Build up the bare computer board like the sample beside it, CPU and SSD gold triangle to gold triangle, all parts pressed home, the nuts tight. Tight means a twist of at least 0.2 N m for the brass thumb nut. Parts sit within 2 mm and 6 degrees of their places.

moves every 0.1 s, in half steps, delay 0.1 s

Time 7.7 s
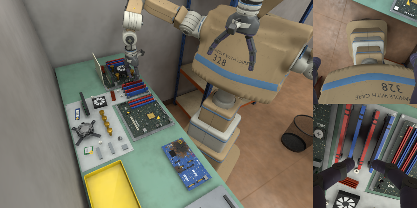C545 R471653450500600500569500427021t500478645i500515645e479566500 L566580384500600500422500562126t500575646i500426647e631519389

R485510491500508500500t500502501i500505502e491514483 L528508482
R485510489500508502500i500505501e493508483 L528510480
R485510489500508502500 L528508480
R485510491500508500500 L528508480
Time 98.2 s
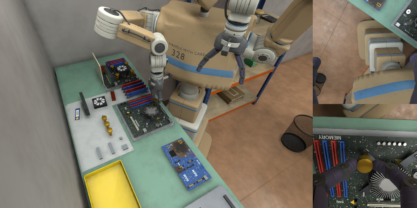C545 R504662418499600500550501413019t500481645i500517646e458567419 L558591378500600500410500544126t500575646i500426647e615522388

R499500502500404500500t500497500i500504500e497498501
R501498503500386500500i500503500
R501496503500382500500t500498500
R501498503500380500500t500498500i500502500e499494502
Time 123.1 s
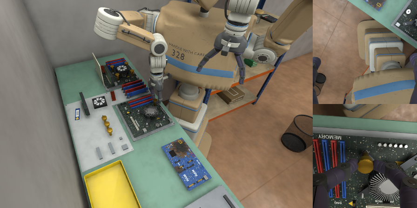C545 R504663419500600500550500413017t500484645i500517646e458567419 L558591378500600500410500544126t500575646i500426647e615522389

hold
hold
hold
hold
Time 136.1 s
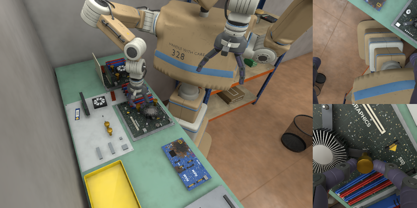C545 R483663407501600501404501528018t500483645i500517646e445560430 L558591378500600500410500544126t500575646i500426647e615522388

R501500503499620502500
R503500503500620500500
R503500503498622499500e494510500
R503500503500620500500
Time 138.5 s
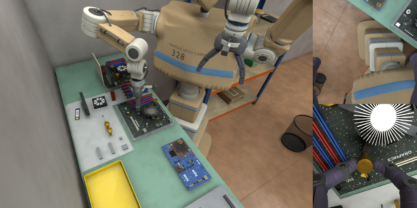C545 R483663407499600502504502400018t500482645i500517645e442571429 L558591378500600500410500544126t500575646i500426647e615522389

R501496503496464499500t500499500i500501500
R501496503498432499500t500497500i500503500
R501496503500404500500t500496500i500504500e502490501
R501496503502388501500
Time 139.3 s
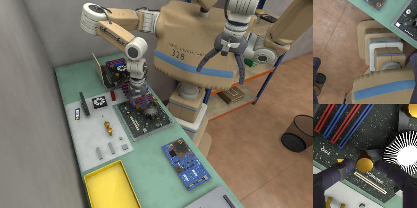C545 R482663407499600500595501469029t500476646i500522646e442568430 L558591378500600500410500544126t500575646i500426647e615522388

R502496501500378500500
R501496503500378500500t500499500e509486499
R501498503500380500500i500501500
R501498503500380500500
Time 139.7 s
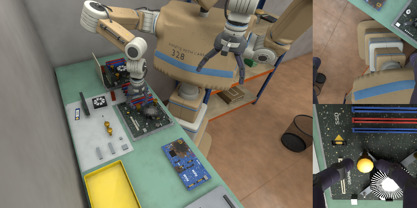C545 R482663407499600501584500555032t500475646i500524647e443566430 L558591378500600500410500544126t500575646i500426647e615522389

R501498503500380500500
R501498503500380500500e506488500
R501498503500378500500
R501496503500380500500
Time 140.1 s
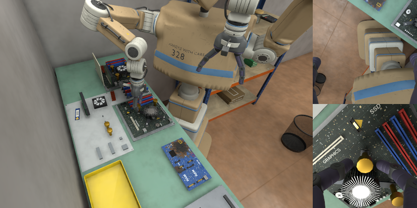C545 R483663407499600500511500599033t500475646i500525647e444564430 L558591378500600500410500544126t500575646i500426647e615522388

R502496501500378500500
R502498501502378501500e507490498
R499498502502378501500
R499496502500380500500e508486500
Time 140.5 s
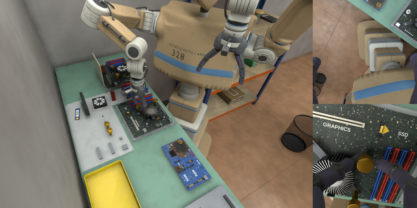C545 R483663407499600501429499571033t500475646i500525647e445562430 L558591378500600500410500544126t500575646i500426647e615522389

R501498503501378498500
R501498503501380498500
R502498501500378500500
R502498501500380500500t500505500i500494500e511486499
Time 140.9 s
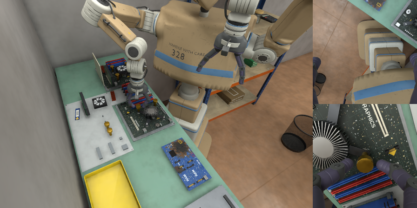C545 R483663407500600501401500489033t500475646i500525647e447559430 L558591378500600500410500544126t500575646i500426647e615522388

R501498503500382500500t500504499i500494498
R499496502500384500500t500518494i500472489
R499496502500414500500t500504500i500496500
R501498503500456500500t500502500i500496499
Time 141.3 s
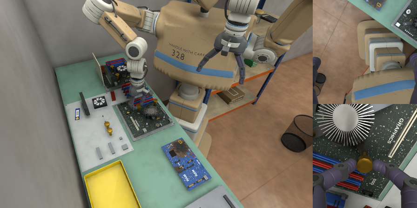C545 R482663407499600500441499419019t500481644i500517645e449557430 L558591378500600500410500544126t500575646i500426647e615522389

R501498503500524500500t500519492i500472486
R501498503500586500500t500535479i500452465e496506499
R501498503500616500500t500540472i500447454
R501498503500624500500t500539473i500448455
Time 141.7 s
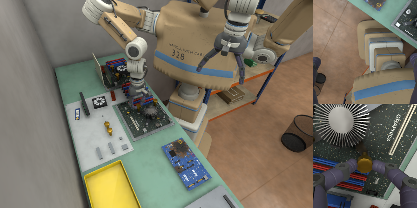C545 R483663407499600500421500439017t500483644i500516645e448557430 L558591378500600500410500544126t500575646i500426647e615522389

R501498503498626499500t500539473i500447454
R501496503498624499500e496508501
R501496503500620500500
R501498503500622500500
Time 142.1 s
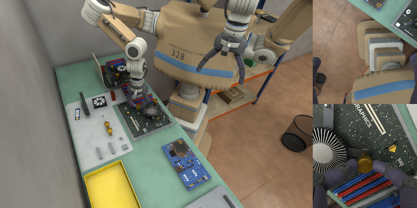C545 R483663407500600500403500524017t500483644i500516645e446559430 L558591378500600500410500544126t500575646i500426647e616522389

R501498503499624502500
R501496503499624502500
R501496503498622499500e496508501
R501498503498624499500
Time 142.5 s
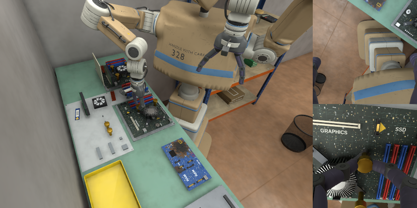C545 R483663407499600501459499591017t500483644i500516645e445562430 L558591378500600500410500544126t500575646i500426647e616522389

R501496503500622500500
R502496501500624500500
R502498501499620502500e499508497
R502496501499620502500
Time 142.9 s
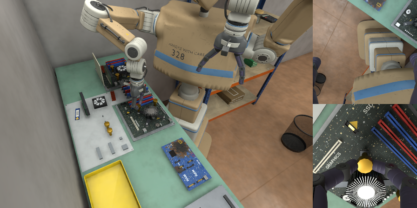C545 R483663407500600501545500589017t500483644i500516645e444564430 L558591378500600500410500544126t500575646i500426647e616522388

R502496501497622501500
R502498501498624499500e496510501
R502498501498624499500
R502496501499622502500
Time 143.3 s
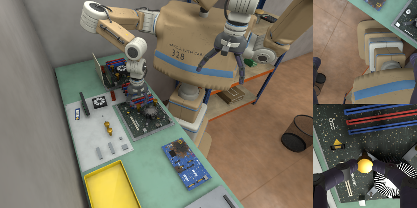C545 R483663407500600500598500521017t500483644i500516645e443566430 L558591378500600500410500544126t500575646i500426647e615522389

R502496501499624502500
R502498501500620500500e498508499
R501498503500622500500
R501496503499624502500
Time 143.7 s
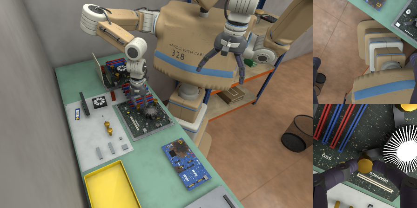C545 R483663407500600501577500436017t500483644i500516645e442568430 L558591378500600500410500544126t500575646i500426647e615522389

R502496501499622502500
R502498501499614502500e499506497
R501498503500574500500
R501496503500528500500
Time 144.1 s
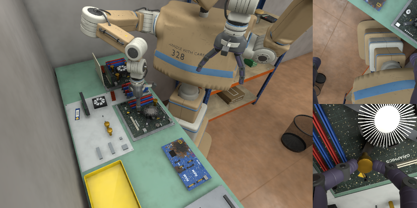C545 R483663407499600500505500400017t500483644i500516645e441570430 L558591378500600500410500544126t500575646i500426647e615522389

hold
hold
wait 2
R501496503500498500500t500522489i500467482
R501496503500492500500t500499500i500499500
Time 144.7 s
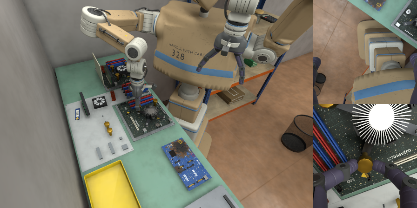C545 R483663407499600500500500400017t500483644i500516645e441570430 L558591378500600500410500544126t500575646i500426647e616522389

R501496503500464500500t500498500i500502500
R501498503502434501500t500497500i500503500
R501498503502410501500
R502498501500394500500e504490499
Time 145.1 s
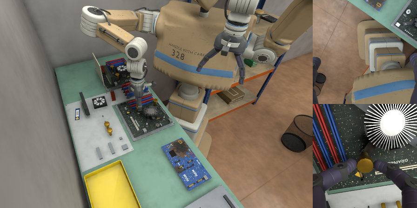C545 R483663407499600501533501406024t500480644i500520645e441570430 L558591378500600500410500544126t500575646i500426647e616522389

R500498500500388500500t500501500
R499498502500388500500t500501500i500501500
R501498503500388500500t500500501
R502498501500388500500t500499500i500501500e506486500
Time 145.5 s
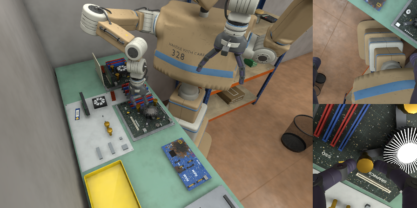C545 R482663407499600500591501459024t500480644i500520645e442568430 L558591378500600500410500544126t500575646i500426647e615522389

R502496501502388501500i500501500
R501496503502386501500
R501498503500388500500t500498501i500502501
R501498503500388500500t500497501i500502501
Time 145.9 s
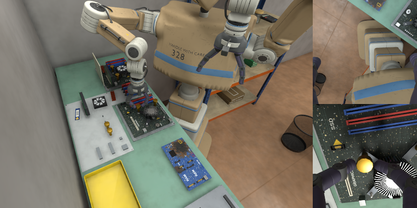C545 R483663407499600501592501539026t500479644i500521645e443566430 L558591378500600500410500544126t500575646i500426647e615522389

R501496503500386500500t500497501i500503501e506488500
R502496501500388500500t500498501
R499498502502388501500
R501498503502388501500
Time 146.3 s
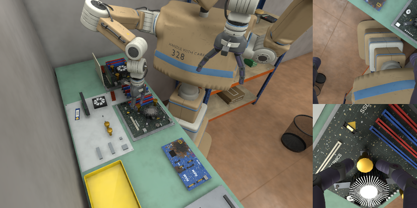C545 R483663407499600500533500595032t500476646i500524646e444564430 L558591378500600500410500544126t500575646i500426647e615522389

R501498503501388498500e508488500
R501498503501388498500
R502496501500386500500
R502496501500388500500
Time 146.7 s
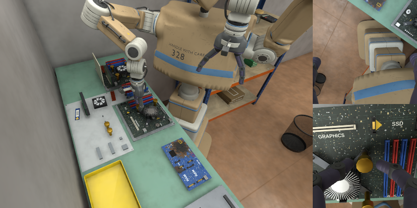C545 R483663407500600501453499588032t500475646i500524646e445562430 L558591378500600500410500544126t500575646i500426647e615522389

R499498502500386500500
R499498502500388500500e506490500
R501498503500388500500
R502498501501388498500
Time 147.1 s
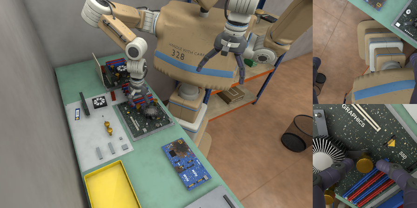C545 R483663407499600500403499525032t500475646i500524646e446560430 L558591378500600500410500544126t500575646i500426647e615522389

R499498502500386500500
R501496503500388500500t500506500i500495500e511488499
R501496503500388500500t500504499i500494499
R501498503502392501500t500519493i500473489
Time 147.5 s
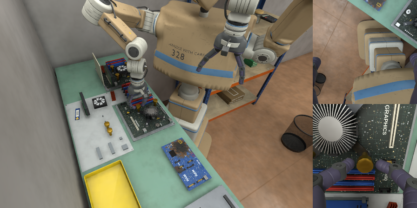C545 R483663407499600500416499445027t500478646i500522646e448558430 L558591378500600500410500544126t500575646i500426647e615522389

R502498501500418500500t500504500i500496500
R502498501501456498500t500506498i500490497
R501498503500526500500t500523489i500466482
R501498503500588500500t500538475i500449460e498504499
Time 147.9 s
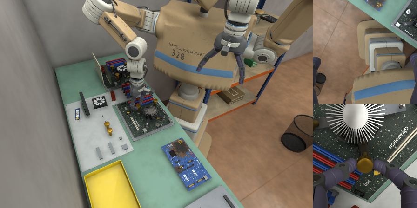C545 R483663407500600500449500414020t500482645i500518646e448557430 L558591378500600500410500544126t500575646i500426647e615522389

R501498503500616500500t500540472i500447454
R502498501500620500500t500540472i500446454
R500496500499622502500
R499496502497622501500
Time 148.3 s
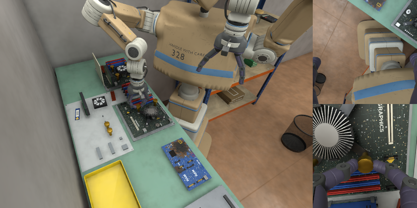C545 R483663407500600501402500479017t500484644i500517645e447559430 L558591378500600500410500544126t500575646i500426647e615522389

R501496503497624501500e494508500
R501496503500622500500
R501496503500622500500
R501496503498622499500e493508502
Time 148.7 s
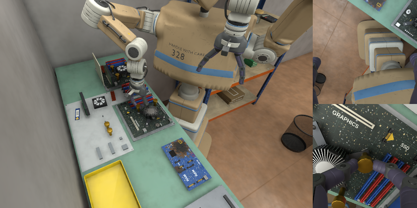C545 R483663407499600501423499563017t500484644i500517645e446561430 L558591378500600500410500544126t500575646i500426647e615522389

R501496503497624501500
R501496503500624500500
R501496503500622500500
R501496503500622500500e498508499
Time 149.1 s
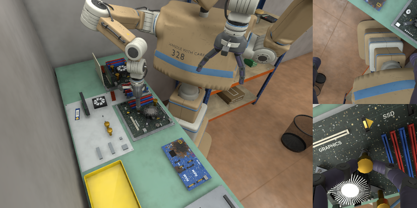C545 R483663407500600501502499600017t500484644i500517645e444563430 L558591378500600500410500544126t500575646i500426647e616522389

R501496503499620502500
R501496503499622502500
R501496503498624499500
R501496503498624499500e496510501
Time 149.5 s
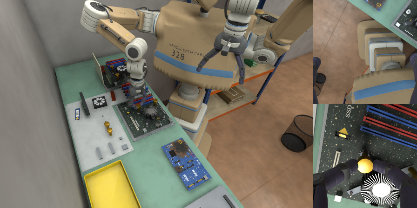C545 R482663407499600501579500562017t500484644i500517645e443565430 L558591378500600500410500544126t500575646i500426647e616522389

R502496501499622502500
R502496501499622502500
R502496501499624502500e494510500
R502496501498624499500
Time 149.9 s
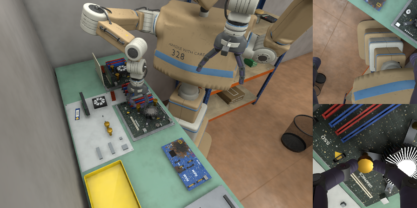C545 R482663407499600501597501477017t500484644i500517645e442568430 L558591378500600500410500545126t500575646i500426647e616522388

R502496501497622501500e498506499
R502496501499622502500
R502496501500622500500
R502496501500616500500
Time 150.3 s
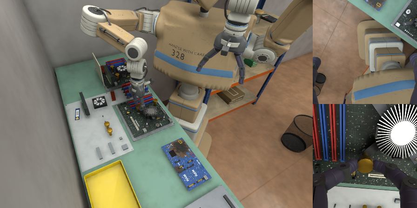C545 R483663407499600500543501410017t500483644i500517645e442570430 L558591378500600500410500544126t500575646i500426647e615522389

R502496501500574500500e500500500
R502496501500526500500
hold
hold
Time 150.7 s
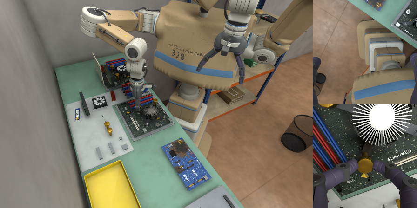C545 R483663407500600500500500400017t500483644i500517645e441570430 L558591378500600500410500544126t500575646i500426647e615522389

Rt500532482i500455469
R502496501500490500500t500512496i500482493
R502496501500462500500t500499500i500501500
R501498503500432500500t500497500i500503500
R501498503500406500500t500497499i500503500
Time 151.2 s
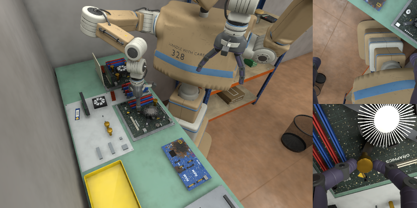C545 R483663407500600500519500402021t500481645i500518646e441570430 L558591378500600500410500544126t500575646i500426647e615522389

R501498503500388500500i500502500
R501498503502380501500e505490497
R501498503502378501500i500502500
R500496500500378500500t500498501i500503500e506486500
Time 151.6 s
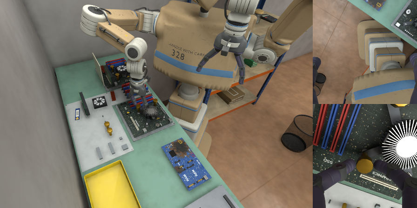C545 R483663407499600501584501446025t500479644i500521646e442569430 L558591378500600500410500544126t500575646i500426647e615522389

R502498501500378500500t500497502i500503501
R501498503500376500500
R501496503500380500500i500502501e506488500
R499496502500378500500t500499500
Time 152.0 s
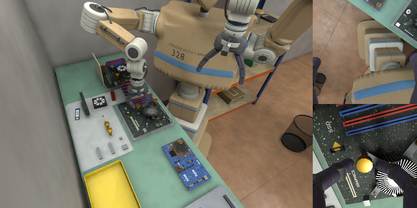C545 R483663407500600500595500532031t500476646i500524646e443567430 L558591378500600500410500544126t500575646i500426647e615522388

R501498503500378500500
R501498503500376500500
R499498502502376501500e509488499
R501498503502376501500
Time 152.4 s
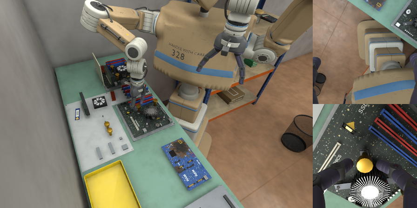C545 R483663407499600500534500594033t500475646i500524647e443565430 L558591378500600500410500544126t500575646i500426647e615522389

R502496501500378500500
R502496501501378498500
R501498503501376498500e506488500
R501498503500378500500
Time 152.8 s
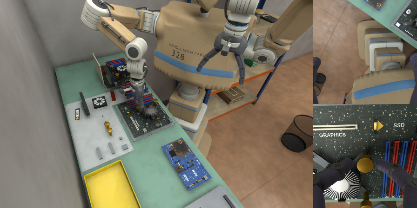C545 R483663407500600501448499585033t500475646i500524647e445563430 L558591378500600500410500544126t500575646i500426647e615522389

R502496501500378500500
R499498502500376500500
R499498502500376500500e506490500
R501498503500380500500
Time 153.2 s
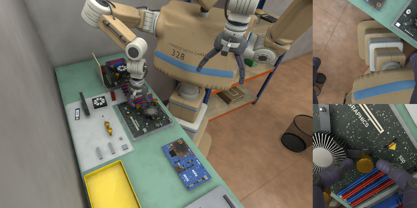C545 R483663407499600500401499512033t500475646i500524647e446560430 L558591378500600500410500544126t500575646i500426647e615522388

R501498503500380500500t500505500i500494500
R502496501501378498500t500504499i500494498e510488501
R501496503503382499500t500519493i500472488
R501498503500412500500t500504500i500496500
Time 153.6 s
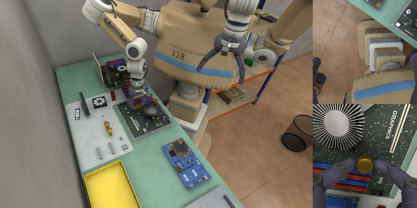C545 R483663407499600500427500431023t500479645i500519646e448558430 L558591378500600500410500544126t500575646i500426647e615522388

R501498503500454500500t500504499i500493498
R501498503500526500500t500521491i500468484
R501498503500586500500t500536478i500450462
R501498503500616500500t500540473i500447454
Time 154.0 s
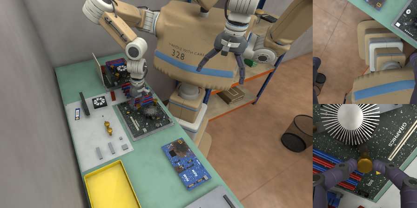C545 R483663407499600500435500424018t500482645i500517645e449557430 L558591378500600500410500544126t500575646i500426647e615522389

R501498503500622500500t500540472i500446453e496510499
R501498503499624502500
R501498503499624502500t500539473
R499498502498622499500
